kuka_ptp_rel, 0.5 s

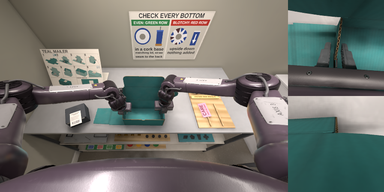R joints 77 27 -108 86 -65 -10 147, 465 -120 32, 1 0 -100, 2 -100 0, 10. L joints 75 37 -105 102 -59 -30 146, 469 128 57, 28 -2 -96, -4 -100 0, 20. Torso joints 824. Base. Head 0 54. Camera 124 1 706, 58 0 -81, 0 -100 0

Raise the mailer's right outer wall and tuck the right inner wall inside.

R: PTP_REL {A1 1.19, A2 1.53, A3 0.89, A4 2.84, A5 -1.60, A6 -0.28, A7 1.13}
R: GRIP(7.0)
L: PTP_REL {A1 7.79, A2 6.79, A3 5.96, A4 13.68, A5 -13.07, A6 6.25, A7 10.10}
L: GRIP(21.4)
